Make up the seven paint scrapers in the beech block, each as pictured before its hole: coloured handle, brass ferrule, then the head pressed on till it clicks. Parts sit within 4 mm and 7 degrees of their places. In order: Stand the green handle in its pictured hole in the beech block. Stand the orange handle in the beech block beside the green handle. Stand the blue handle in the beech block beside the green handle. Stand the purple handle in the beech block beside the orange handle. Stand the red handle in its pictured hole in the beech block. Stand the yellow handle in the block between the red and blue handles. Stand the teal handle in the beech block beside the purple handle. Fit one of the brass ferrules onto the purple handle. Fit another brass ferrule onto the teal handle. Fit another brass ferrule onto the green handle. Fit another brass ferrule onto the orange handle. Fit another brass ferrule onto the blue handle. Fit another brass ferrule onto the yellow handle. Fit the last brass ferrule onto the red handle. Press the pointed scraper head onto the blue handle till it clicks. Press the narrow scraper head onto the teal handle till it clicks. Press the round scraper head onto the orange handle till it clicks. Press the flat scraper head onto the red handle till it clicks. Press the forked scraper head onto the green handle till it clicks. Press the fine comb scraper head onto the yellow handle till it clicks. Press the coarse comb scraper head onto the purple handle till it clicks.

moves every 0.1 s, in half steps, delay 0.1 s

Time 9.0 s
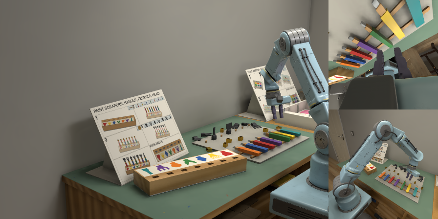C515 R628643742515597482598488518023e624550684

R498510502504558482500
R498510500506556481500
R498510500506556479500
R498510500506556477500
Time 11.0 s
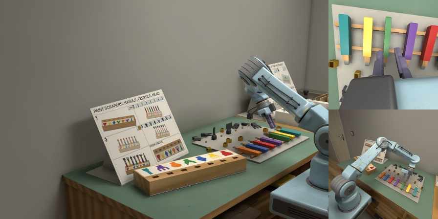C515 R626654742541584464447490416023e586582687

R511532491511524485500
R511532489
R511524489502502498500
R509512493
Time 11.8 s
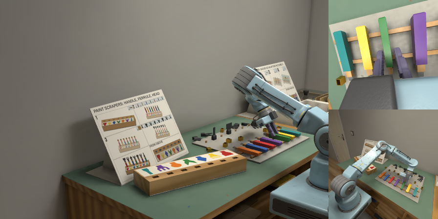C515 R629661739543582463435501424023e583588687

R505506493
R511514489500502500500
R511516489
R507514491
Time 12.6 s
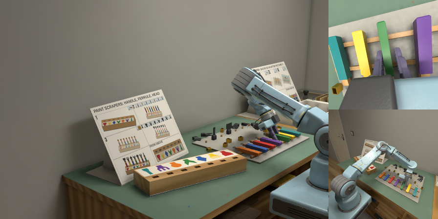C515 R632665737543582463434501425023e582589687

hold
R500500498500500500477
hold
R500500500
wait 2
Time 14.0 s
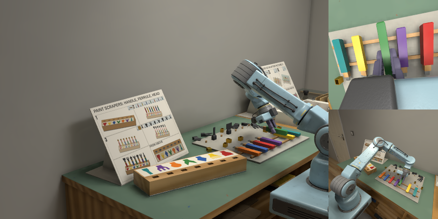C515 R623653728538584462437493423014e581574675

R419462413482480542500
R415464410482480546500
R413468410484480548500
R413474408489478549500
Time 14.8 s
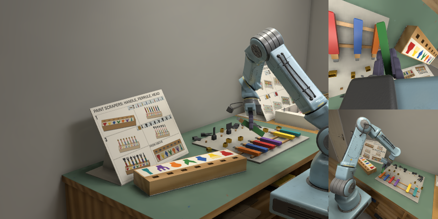C515 R586641689492587452486451414014e596544649

R411484408503480552500e530466451
R411486410505482552500
R413486408507480552500
R413486408511482551500
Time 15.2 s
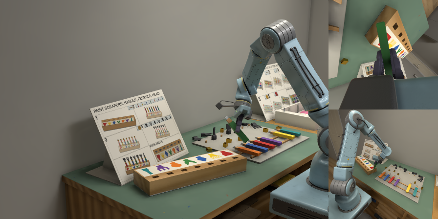C515 R567637669467581451518455413014e602538639

R413488410513484551500
R411492408515484551500
R413498410517486551500
R413500410518488546500e480506460
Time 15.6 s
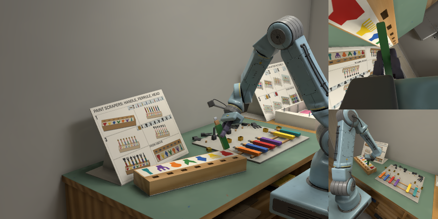C515 R548635649445569453543475413014e603535632

R415502414518490540500e472512454
R426508423515494531500
R442514437510496519500
R462518457
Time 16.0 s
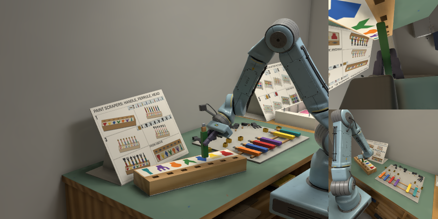C515 R531636632431558457552498415014e597539623

R480522480
R493518495
hold
R500504502
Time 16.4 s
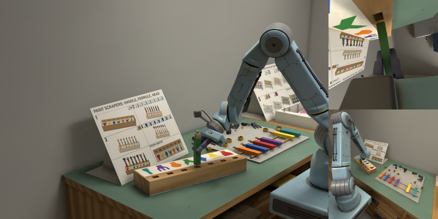C515 R527640628430558457552500415014e593541622

hold
hold
hold
R502506502500500502500
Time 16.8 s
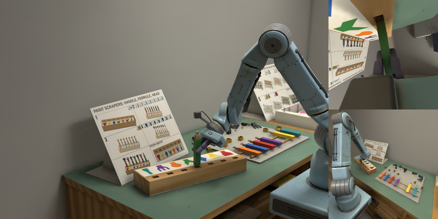C515 R527640628430558457552500415014e593541622

R505510506
R502514504500500502500
R500514502
R500522500
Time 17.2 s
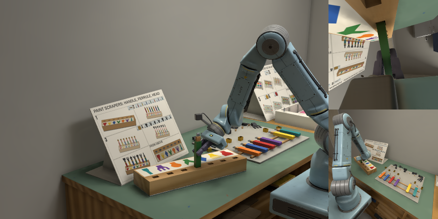C515 R527643629430557457552501415014e590543623

R500528500
R500532500
R500532500
R500526500
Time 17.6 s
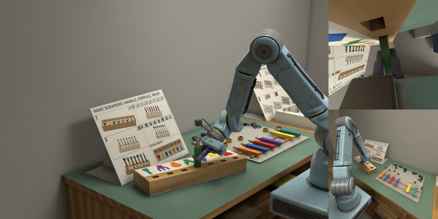C515 R527650629430557457552501415014e585547624

R500518500
R500510500
hold
R500502500
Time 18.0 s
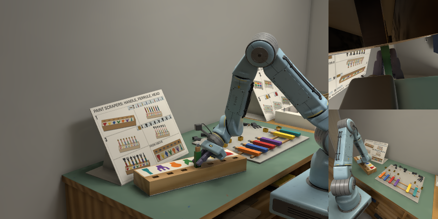C515 R527652629429557457552501415014e583549624

hold
hold
R500502500500500500516
hold
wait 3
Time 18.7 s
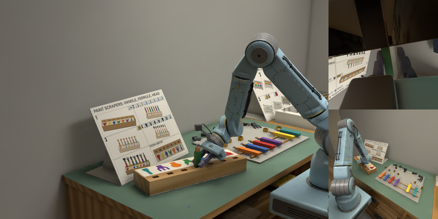C515 R527652629429557457552501415030e582549624

hold
R502498504
R509492509
R520482518
R535470527
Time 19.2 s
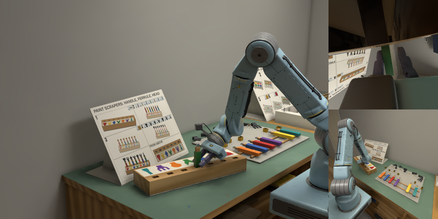C515 R529651630430557457552501415030e585548626

R536468543504496498500
R528478562510486495500
R515490575515472493500
R505500578521458490500e492510539
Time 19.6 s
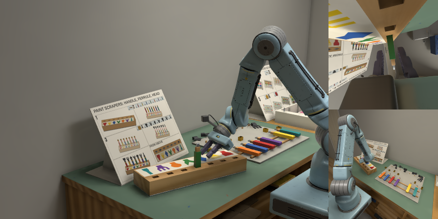C515 R535646641434560455558504419030e591544633

R501506576525450490500
R503508576523446490500
R511508577521444488500
R519510577517444488500
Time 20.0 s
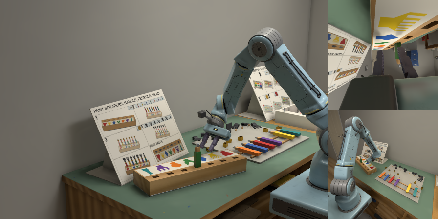C515 R537647658458573446585510448030e587548642

R527510572513444491500
R535512571511442493500
R540512566507442491500
R546512566503442492500
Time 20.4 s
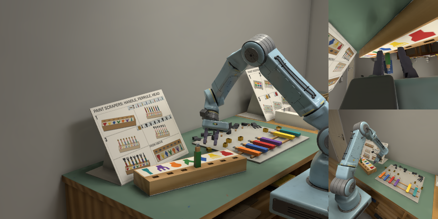C515 R544649674488581443599507490030e584555654

R552512561501442492500e490532543
R559514555497442492500
R566516544493442491500
R574516539491442491500
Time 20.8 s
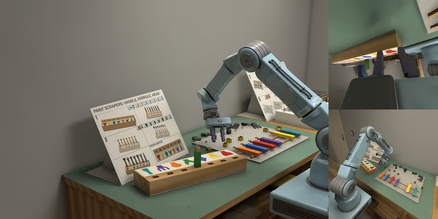C515 R556652687519581444594501533030e583562664

R577514529489444489500
R579514525487446489500
R576520515487458491500
R568528502491476495500
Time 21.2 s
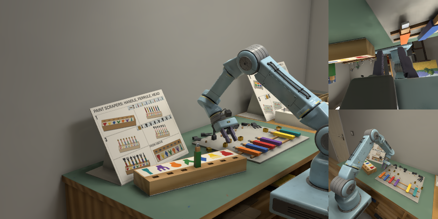C515 R573655693546574451574499568030e584564669

R552530493496490496500
R529522489500496498500
R513514491
R505506493
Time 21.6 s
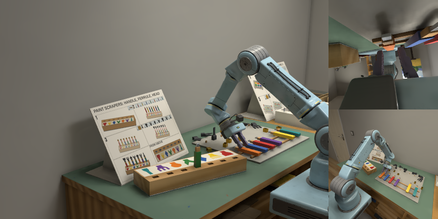C515 R582661692552571452568500573030e584564669

hold
hold
hold
hold
R508510497500500502500
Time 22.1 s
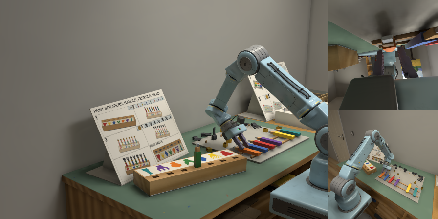C515 R583661691552571453568500573030e584564669

R513516493
R515516491
R511514493
R508510497
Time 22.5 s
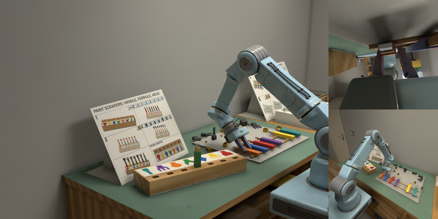C515 R586664690551572453568500574030e584565670

hold
R500500498
hold
hold
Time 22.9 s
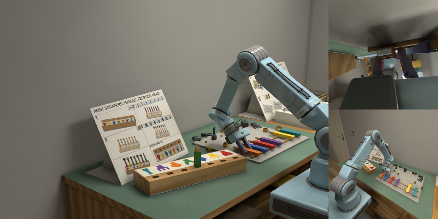C515 R586665689551572453568500573030e584565670

hold
R500500500500500500470
hold
hold
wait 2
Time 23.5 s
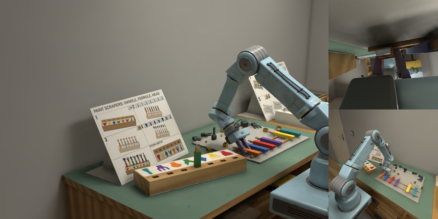C515 R586665689551572453568500573021e584565670

hold
R500498500
R498480500
R494460499
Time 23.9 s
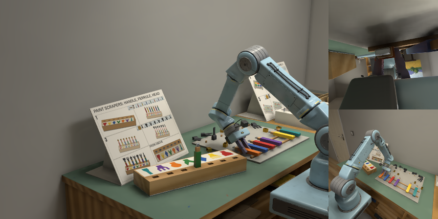C515 R586663689551572453568500573021e585564669

R478442496504498500500
R459432494512496495500e500470454
R441424492527494487500
R429422491543492484500
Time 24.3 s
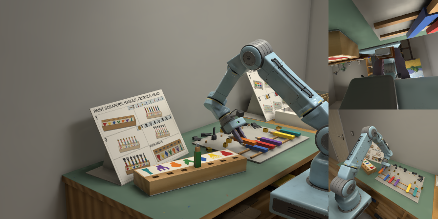C515 R578649688555574462566490574021e585557659

R423420491555490485500
R423424491559488486500
R421426489560488494500
R418430482559488504500
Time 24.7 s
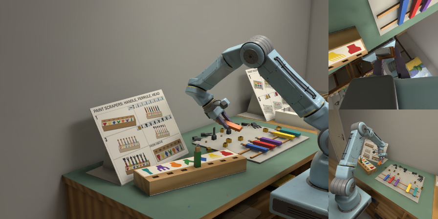C515 R561632686563577499558454567021e582553641

R415438468558488515500
R411450454556488521500
R412466442553488527500
R413478432548488536500
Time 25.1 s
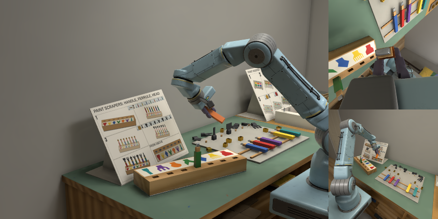C515 R542621677550578537561438549021e582549623

R418490421542486542500
R426502415535486547500
R433512406527486552500
R444520401521486554500
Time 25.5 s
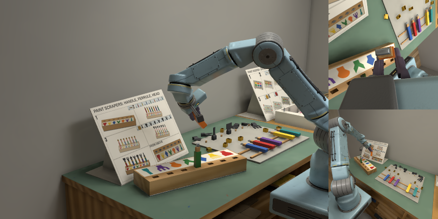C515 R525620659518577562577450539021e586547607

R458530399513486557500
R468538399503486558500
R477542402497486553500
R483544401493486549500
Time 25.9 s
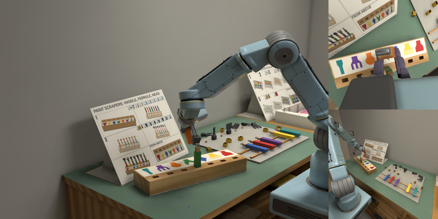C515 R517628637480573566587482546021e593545593

R488546411491488537500
R493544426494492521500
R495538452497496508500
R498530478
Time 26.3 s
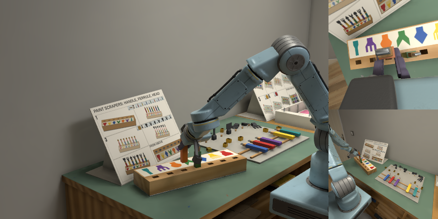C515 R514637621463570561585500552021e595549582

R500520496
R500510498
hold
hold
